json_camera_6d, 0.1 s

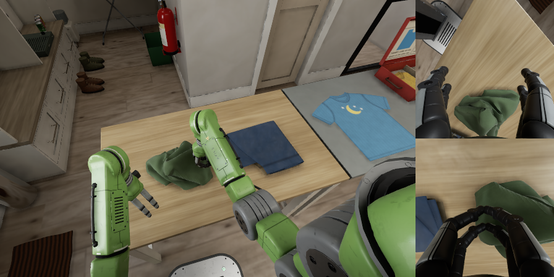R -11 97 834, 0 59 81, -97 21 -15, 0, tips 19 -7 147, 18 4 147, -18 7 147, -18 -5 146. L -252 213 710, 0 59 81, -81 -47 34, 126, tips 18 74 147, 18 -74 147, -18 -74 147, -18 74 147. Base. Camera 1650, 0 -59 -81
{"right": {"position": [-0.011, 0.097, 0.834], "rotation": [0.255, 0.780, -0.572, -0.967, 0.207, -0.149], "gripper": 0.000, "thumb": [0.019, -0.007, 0.147], "index": [0.018, 0.004, 0.147], "middle": [-0.018, 0.007, 0.147], "ring": [-0.018, -0.005, 0.146]}, "left": {"position": [-0.252, 0.213, 0.710], "rotation": [-0.585, 0.656, -0.476, -0.811, -0.473, 0.345], "gripper": 0.126, "thumb": [0.018, 0.074, 0.147], "index": [0.018, -0.074, 0.147], "middle": [-0.018, -0.074, 0.147], "ring": [-0.018, 0.074, 0.147]}, "base": [0.000, 0.000, 0.000]}

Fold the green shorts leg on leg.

{"right": {"position": [-0.012, 0.101, 0.835], "rotation": [0.272, 0.775, -0.570, -0.962, 0.221, -0.159], "gripper": 0.004, "thumb": [0.019, -0.016, 0.147], "index": [0.018, 0.014, 0.147], "middle": [-0.018, 0.015, 0.147], "ring": [-0.018, -0.014, 0.146]}, "left": {"position": [-0.252, 0.213, 0.710], "rotation": [-0.585, 0.656, -0.476, -0.811, -0.473, 0.345], "gripper": 0.126, "thumb": [0.018, 0.074, 0.147], "index": [0.018, -0.074, 0.147], "middle": [-0.018, -0.074, 0.147], "ring": [-0.018, 0.074, 0.147]}, "base": [0.000, 0.000, 0.000]}
